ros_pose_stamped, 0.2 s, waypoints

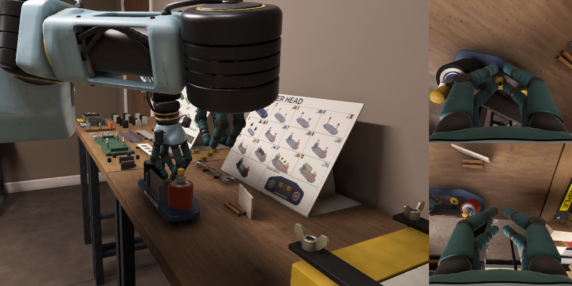R 363 -199 206, 0 0 -100, 5 -100 0, 6, tips 19 -11 131, 19 11 131, -19 11 131, -19 -11 131. L 361 40 73, 12 7 -99, 53 -85 1, 7, tips 19 12 131, 19 -11 131, -19 -12 131, -19 12 131. Base. Camera 62 -745 334, 46 86 -21, 88 -47 3
right_pose: {position: {x: 0.3627, y: -0.1986, z: 0.2058}, orientation: {x: -1.000, y: -0.024, z: -0.002, w: 0.002}}
right_gripper: {position: 0.0064}
right_thumb: {thumb_x: 0.0187, thumb_y: -0.0115, thumb_z: 0.1312}
right_index: {index_x: 0.0186, index_y: 0.0111, index_z: 0.1313}
right_middle: {middle_x: -0.0186, middle_y: 0.0113, middle_z: 0.1308}
right_ring: {ring_x: -0.0186, ring_y: -0.0111, ring_z: 0.1308}
left_pose: {position: {x: 0.3608, y: 0.0404, z: 0.0732}, orientation: {x: -0.959, y: -0.274, z: -0.069, w: 0.017}}
left_gripper: {position: 0.0067}
left_thumb: {thumb_x: 0.0187, thumb_y: 0.0115, thumb_z: 0.1311}
left_index: {index_x: 0.0186, index_y: -0.0114, index_z: 0.1307}
left_middle: {middle_x: -0.0186, middle_y: -0.0116, middle_z: 0.1307}
left_ring: {ring_x: -0.0186, ring_y: 0.0120, ring_z: 0.1310}
base: {forward: 0.0000, left: 0.0000, turn_left: 0.000}

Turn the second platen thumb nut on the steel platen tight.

right_pose: {position: {x: 0.3632, y: -0.1987, z: 0.2054}, orientation: {x: -1.000, y: -0.024, z: -0.001, w: 0.002}}
right_gripper: {position: 0.0068}
right_thumb: {thumb_x: 0.0191, thumb_y: -0.0117, thumb_z: 0.1310}
right_index: {index_x: 0.0186, index_y: 0.0117, index_z: 0.1309}
right_middle: {middle_x: -0.0186, middle_y: 0.0118, middle_z: 0.1316}
right_ring: {ring_x: -0.0186, ring_y: -0.0112, ring_z: 0.1308}
left_pose: {position: {x: 0.3627, y: 0.0310, z: 0.0689}, orientation: {x: -0.995, y: 0.009, z: -0.095, w: -0.003}}
left_gripper: {position: 0.0071}
left_thumb: {thumb_x: 0.0187, thumb_y: 0.0120, thumb_z: 0.1314}
left_index: {index_x: 0.0186, index_y: -0.0113, index_z: 0.1308}
left_middle: {middle_x: -0.0186, middle_y: -0.0111, middle_z: 0.1310}
left_ring: {ring_x: -0.0186, ring_y: 0.0114, ring_z: 0.1311}
